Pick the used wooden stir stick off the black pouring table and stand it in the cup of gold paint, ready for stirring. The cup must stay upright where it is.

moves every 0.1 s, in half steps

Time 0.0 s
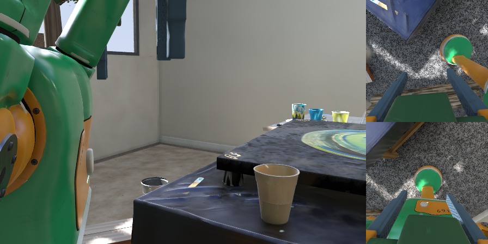C509 R497496347500600500519500402080e484458302 L459504427500600500520500402080e478460383

R497500496 L498500498
L500500502500504500500
L509506517503516506500
R500500498 L525518544506538511500e525518522
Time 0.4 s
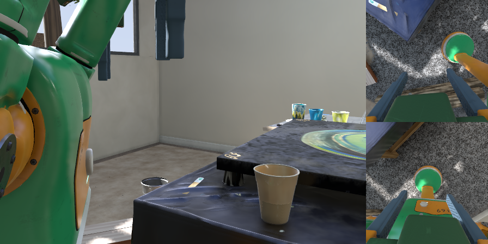C509 R497496346500600500520500402080e484458302 L461505429497600501512501401080e479461383

L547536575509564517500e538532538
L568560599508588521500e546548548
L586588612506608521500e551564555
L601618613501622518500e550580560
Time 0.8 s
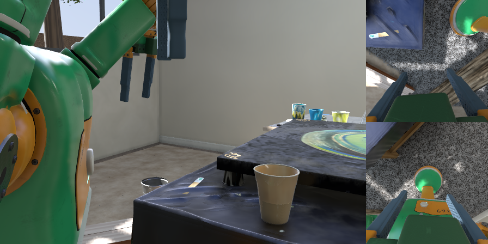C509 R497496347500600500519500402080e484458302 L476520451485598509447500415080e488470394

L607646604498628513500e542592561
L602664585497626505500e531598555
L590674566496620499500e518602552
L570664548497604493500e503596546
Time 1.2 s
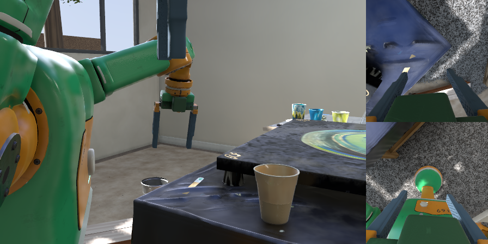C509 R497496347500600500519500402080e484458302 L496554467490599514401492487080e494491407

L553648535500588488500e493586538
L535622526504570487500e488572531
L520590519504552489500e484556523
L510556510504534491500
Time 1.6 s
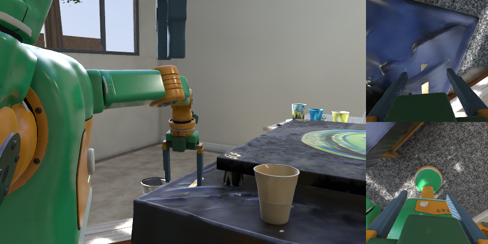C509 R497496347500600500520500402080e484458302 L503578472503599515405498532080e492507414

L505526505505518493500
L500508500
hold
hold
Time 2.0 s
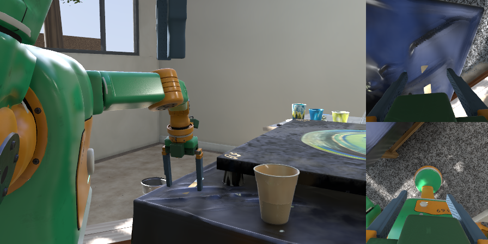C509 R497496346500600500519500402080e484458302 L503580473507598516407500537080e491509414

L500498498500500500500
hold
L500500498500500500460
L500504502500500500460
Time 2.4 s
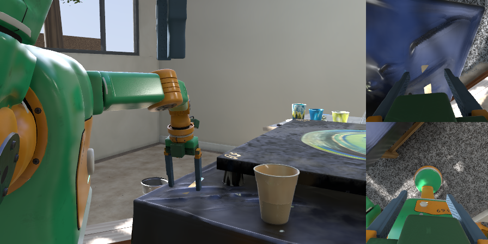C509 R497496347500600500519500402080e484458302 L504581473506599516407500537059e491509415

L503506504500502500462
L503506504
L502508500
L500508498
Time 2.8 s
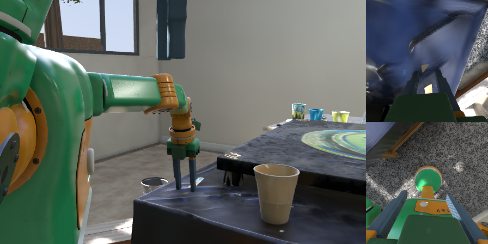C509 R497496347500600500519500402080e484458302 L504583474506599516408500538032e489511416

L499508496
L497506496
L497504496
L498504498
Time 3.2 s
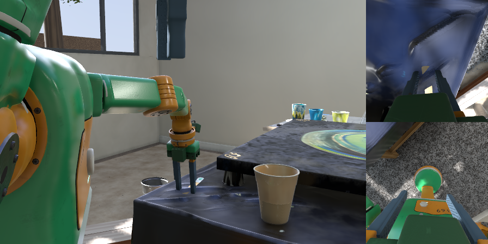C509 R497496346500600500519500402080e484458302 L504584474506599516408500538032e489512416

L497498496
hold
L500498498
hold
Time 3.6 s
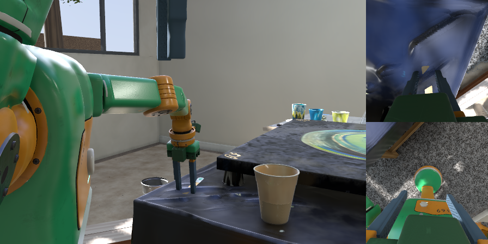C509 R497496347500600500519500402080e484458302 L504584474506599516408500538032e489512416

hold
hold
L497500496
L497502496500500500482
hold
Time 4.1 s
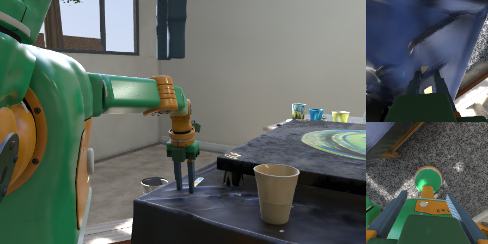C509 R497496346500600500519500402080e484458302 L504584474506599516408500538018e489512416

L500502498
L500502498
hold
L500502498500500500495
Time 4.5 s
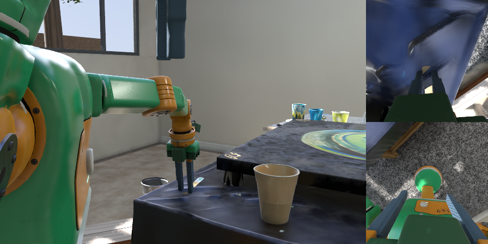C509 R497496346500600500519500402080e484458302 L504584474506599516407500538018e488513417

hold
hold
L493486493498488500500
L487468486494472501500
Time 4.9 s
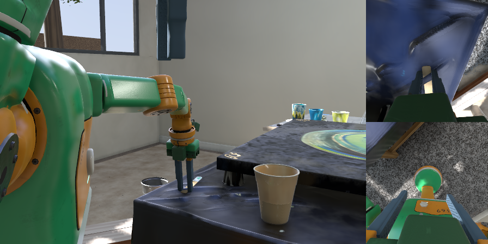C509 R497496347500600500519500402080e484458302 L504582474505599515405500532017e489512416

L485448472488462502500
L482438461482456503500
L488432449478450502500
L495432444476448503500
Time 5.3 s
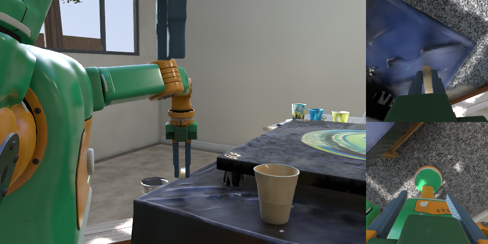C509 R497496346500600500519500402080e484458302 L502569466501600504400501499017e491504414

L505434442476448501500
L513434442473448497500
L524436443474448493500
L534438445474448491500
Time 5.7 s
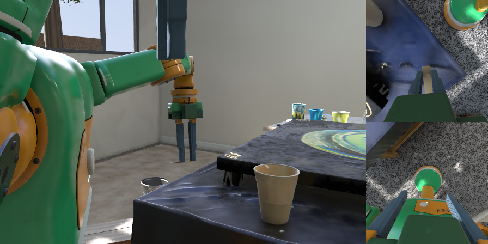C509 R497496347500600500519500402080e484458302 L506555455506599488408501462017e491496412

L545438449473450489500
L552436453475450486500
L559438458476450482500
L565440465478452480500
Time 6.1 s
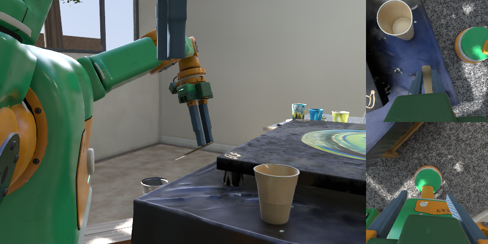C509 R497496347500600500519500402080e484458302 L517542446523595477428500431017e490490411

L570440472477456476500
L573442478479458474500
L574444482483462473500
L574446484485468472500
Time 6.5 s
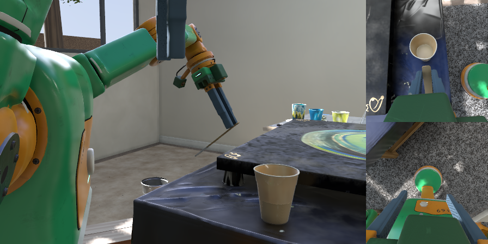C509 R497496347500600500519500402080e484458302 L533531443545585474450500413017e488486410

L570450485484474470500
L568454483486480468500
L565458476488486468500
L561460466488494468500
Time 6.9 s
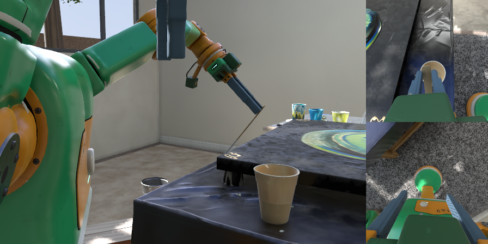C509 R497496347500600500519500402080e484458302 L547521438566570473462500408017e489483407

L556468461487498466500
L552474462487500466500
L546484465488500470500
L540492466489500474500
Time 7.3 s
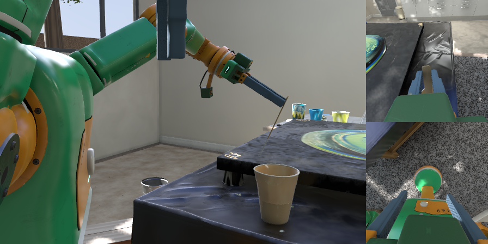C509 R497496346500600500519500402080e484458302 L558517431580551468462500407017e491481403

L531500472492500477500
L520504478493500483500
L510502486
L503500493500500498500
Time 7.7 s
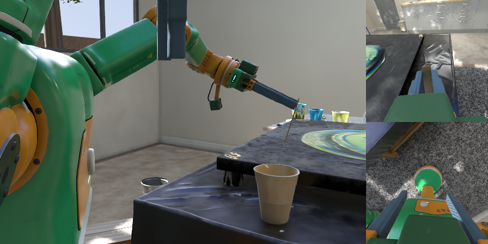C509 R497496347500600500519500402080e484458302 L562517427584541465462500407017e493482402

hold
hold
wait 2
L495498495
hold
